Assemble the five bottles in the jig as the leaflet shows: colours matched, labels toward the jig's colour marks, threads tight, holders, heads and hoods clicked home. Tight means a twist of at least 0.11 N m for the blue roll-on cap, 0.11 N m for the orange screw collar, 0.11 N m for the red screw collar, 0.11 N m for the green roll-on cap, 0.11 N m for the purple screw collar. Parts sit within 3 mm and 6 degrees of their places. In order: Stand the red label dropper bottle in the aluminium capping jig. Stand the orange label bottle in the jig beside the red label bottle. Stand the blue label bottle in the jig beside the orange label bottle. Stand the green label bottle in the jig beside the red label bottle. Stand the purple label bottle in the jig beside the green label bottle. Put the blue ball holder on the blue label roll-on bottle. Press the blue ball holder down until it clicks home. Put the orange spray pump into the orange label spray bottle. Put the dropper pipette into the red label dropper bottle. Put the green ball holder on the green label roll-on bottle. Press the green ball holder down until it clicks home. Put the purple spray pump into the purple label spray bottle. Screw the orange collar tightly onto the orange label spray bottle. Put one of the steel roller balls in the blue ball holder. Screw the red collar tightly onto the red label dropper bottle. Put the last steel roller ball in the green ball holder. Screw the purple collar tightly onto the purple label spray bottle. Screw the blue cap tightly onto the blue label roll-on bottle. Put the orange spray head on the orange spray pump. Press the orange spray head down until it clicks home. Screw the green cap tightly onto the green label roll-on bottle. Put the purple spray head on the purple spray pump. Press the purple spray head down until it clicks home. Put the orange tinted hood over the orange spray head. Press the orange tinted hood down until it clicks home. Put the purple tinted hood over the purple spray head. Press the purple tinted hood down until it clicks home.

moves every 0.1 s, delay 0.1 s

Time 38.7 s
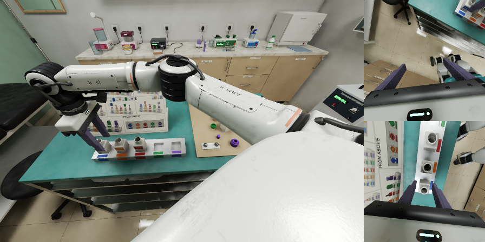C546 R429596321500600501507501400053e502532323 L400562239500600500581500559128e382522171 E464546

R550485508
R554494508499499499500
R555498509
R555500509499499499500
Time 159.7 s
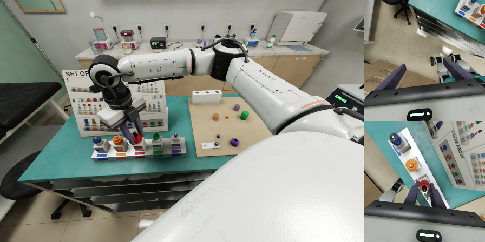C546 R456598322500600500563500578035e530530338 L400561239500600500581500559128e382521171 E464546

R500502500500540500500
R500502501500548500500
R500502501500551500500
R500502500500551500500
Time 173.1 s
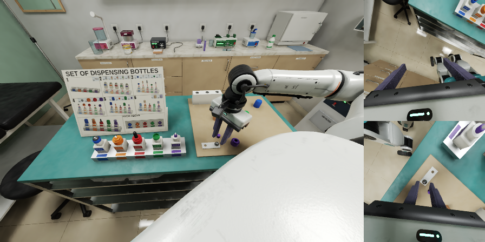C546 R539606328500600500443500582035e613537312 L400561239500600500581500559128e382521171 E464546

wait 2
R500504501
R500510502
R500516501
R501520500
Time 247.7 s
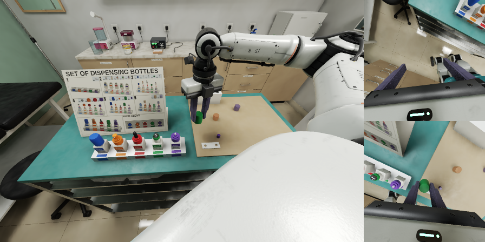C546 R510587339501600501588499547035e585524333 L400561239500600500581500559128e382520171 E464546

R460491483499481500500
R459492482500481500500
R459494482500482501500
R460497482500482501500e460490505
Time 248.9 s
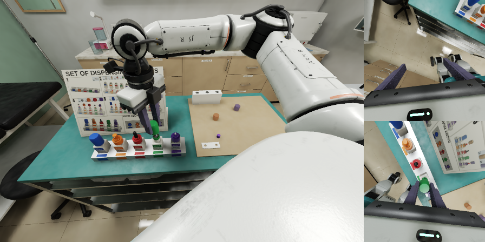C546 R475583323500600501549500587035e548516339 L400561239500600500581500559128e382520171 E464546

hold
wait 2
R500505501
R500512501499500500500
R500518501
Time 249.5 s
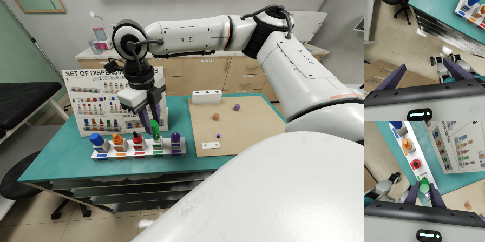C546 R475585323500600500549500587035e549518339 L400561239500600500581500559128e382520171 E464546

R500521500
R500519500
R500514500
R500511500
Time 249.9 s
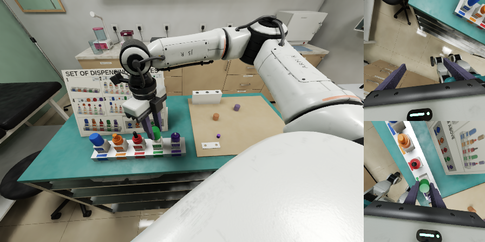C546 R475593323500600500549500587035e548522340 L400561239500600500581500559128e382520171 E464546

R500509500
R500505500
hold
hold
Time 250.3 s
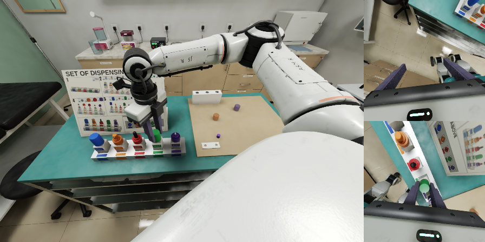C546 R475595323500600500549500587035e548523340 L400561239500600500581500559128e382520171 E464546

R500502500500514500500e499496499
R500502500500530500500
R500502500500541500500
R500502500500548500500
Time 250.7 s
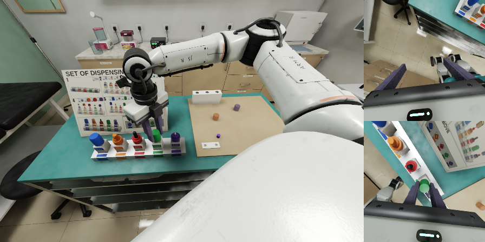C546 R475595323500600500572500569035e548521340 L400561239500600500581500559128e382520171 E464546

R500502500500552500500e499495499
R500502500499552500500
R500502500499552500500
R500502500500552500500e500495499
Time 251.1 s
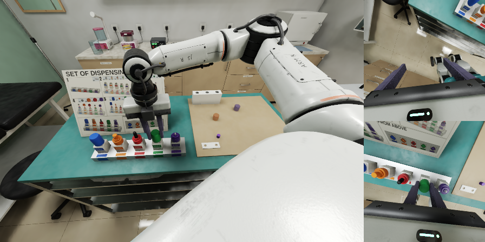C546 R475596323500600500600500499035e548519340 L400561239500600500581500559128e382520171 E464546

R500502500500552500500
R500502500500552500500
R500501500500553500500e499493498
R500501500500553500500
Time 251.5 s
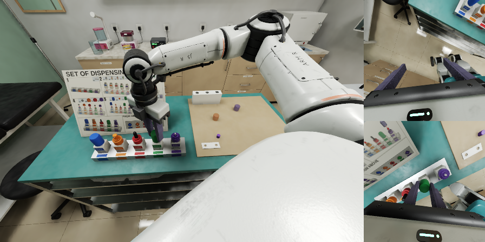C546 R475596323500600500570500429035e547517339 L400561239500600500581500559128e382520171 E464546

R500501500500552500500
R500501500500551500500e499493498
R500501500500552500500
R500501500500552500500
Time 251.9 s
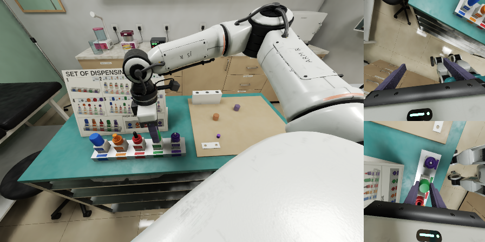C546 R475596323500600500488500401035e547514338 L400561239500600500581500559128e382520171 E464546

R500501500500551500500
R500501500500551500500e498491497
R500501500500552500500
R500501500500552500500
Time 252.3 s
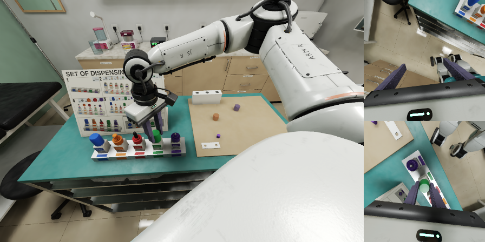C546 R475596323500600500428500431035e547511337 L400561239500600500581500559128e382520171 E464546

R500501500500551500500
R500500500500551499500e497490496
R500500500500551499500
R500500500500551500500
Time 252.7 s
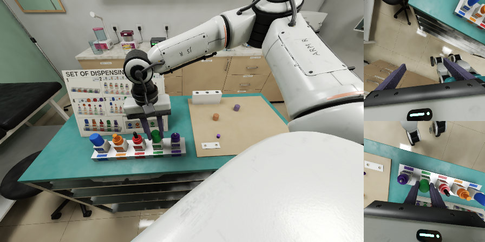C546 R475596323500600500400500502035e546507335 L400561239500600500581500559128e382520171 E464546

R500500500500552500500
R500500500500551499500
R500500500500544499500e496489494
R500500500500535499500
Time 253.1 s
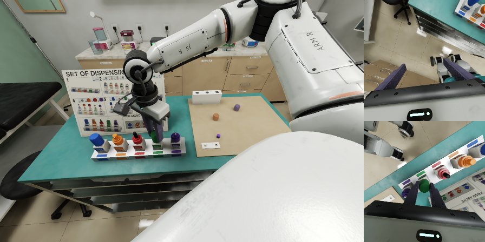C546 R475596323500600500434500576035e545503334 L400561239500600500581500559128e382520171 E464546

R500500500500520499500
hold
R501500500500501500500
hold
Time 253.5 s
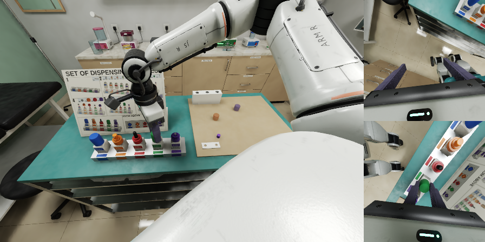C546 R475596323500600500449500586035e545502333 L400561239500600500581500559128e382520171 E464546

hold
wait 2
R500500500500500500512
hold
hold
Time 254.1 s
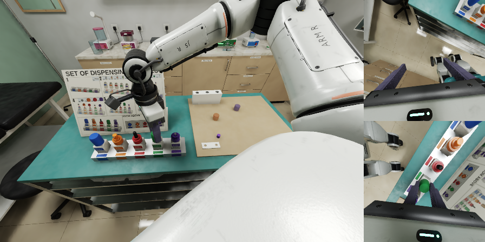C546 R475596323500600500449500586035e545502333 L400561239500600500581500559128e382520171 E464546

hold
hold
hold
R500500500500492500500
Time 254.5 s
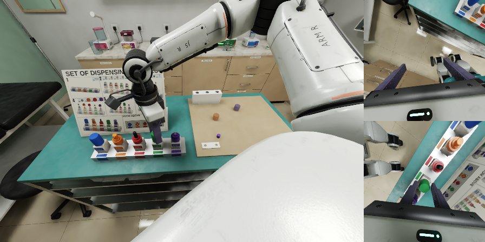C546 R475596323500600500449500586047e545502333 L400561239500600500581500559128e382520171 E464546

R500500500500478500500
R500500500500464500500
R500500500500453500500
R500500500500448500500
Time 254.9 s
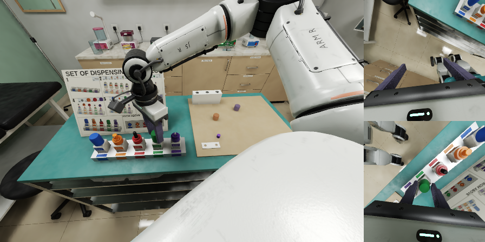C546 R475596323500600500419500559047e546505335 L400561239500600500581500559128e382520171 E464546

R500500501500447500500e502508504
R500500500500446500500
R500500500500446500500
R500500500500446500500
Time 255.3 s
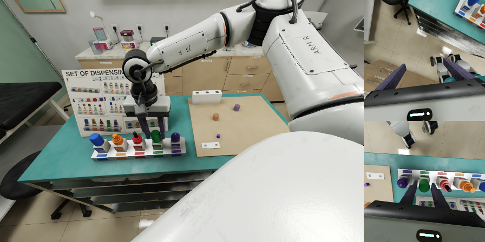C546 R475596323500600500402500481047e546510336 L400561239500600500581500559128e382520171 E464546

R500500500500446500500e502505502
R500500500500447500500
R500500500500447500500
R500501500499446500500
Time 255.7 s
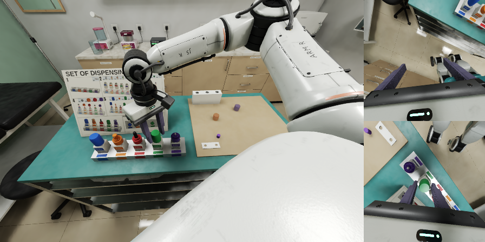C546 R475596323501600500446501416047e547513338 L400561239500600500581500559128e382520171 E464546

R500500500499446500500
R500500500500447501500e503506502
R500500500500447501500
R500500500500446500500
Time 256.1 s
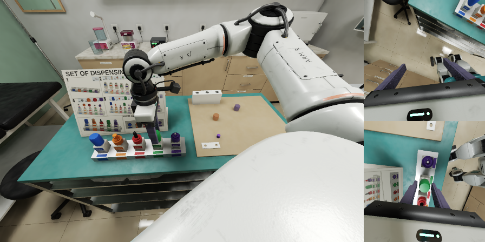C546 R475596323500600500535500406047e548516339 L400561239500600500581500559128e382520171 E464546

R500500500500446500500e499504501
R500500500500446500500
R500500500500446500500
R500500500500447500500
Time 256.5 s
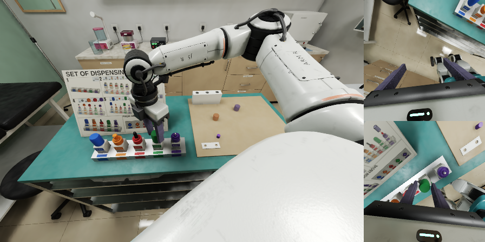C546 R475596323500600500588500453047e548519339 L400561239500600500581500559128e382520171 E464546

R500500500500447500500e500505501
R500500500500450500500
R500500500500458500500
R500501500500471500500
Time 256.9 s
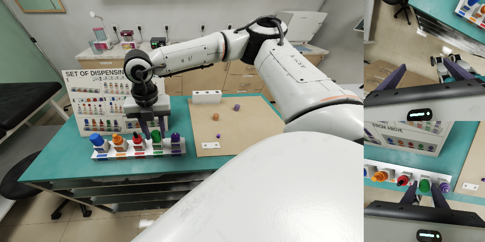C546 R475596323500600500596500527047e548521340 L400561239500600500581500559128e382520171 E464546

R500501500500487500500
R500500500
hold
R500500500500500500483
R500500500
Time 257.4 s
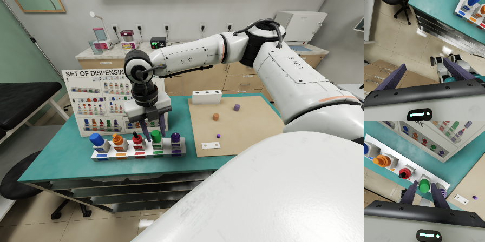C546 R475596323500600500589500545047e548522340 L400561239500600500581500559128e382520171 E464546

hold
hold
hold
hold
R500500500500508500494
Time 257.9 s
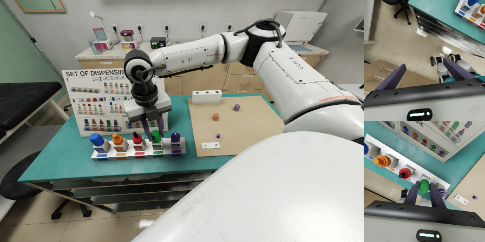C546 R475596323500600500589500545035e548522340 L400561239500600500581500559128e382520171 E464546

R500500500500523499500e499494499
R500500500500536499500
R500500500500546500500
R500500500500552500500
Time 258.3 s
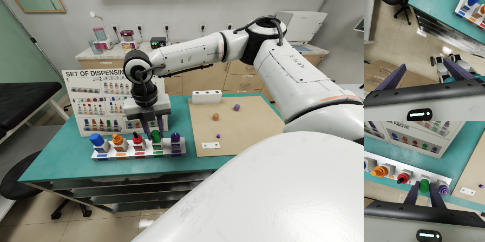C546 R475596323500600500600500496035e548520340 L400561239500600500581500559128e382520171 E464546

R500500500500554500500e499493498
R500500500500553500500
R500500500500553500500
R500500500500554500500
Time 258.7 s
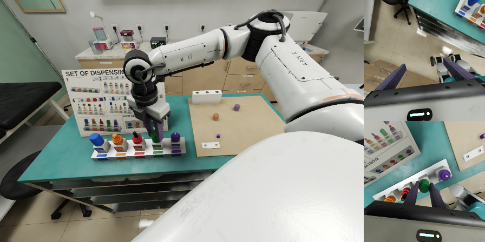C546 R475596323500600500573500432035e548517339 L400561239500600500581500559128e382520171 E464546

R500500500500554500500e498493498
R500500500500554500500
R500500500500553500500
R500500500500553500500e498491497
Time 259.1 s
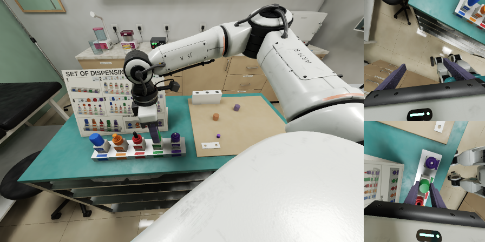C546 R475597323500600500500500400035e548515338 L400561239500600500581500559128e382520171 E464546

R500500499500554500500
R500500499500554500500
R500500500500553500500
R500500500500553500500e497490496
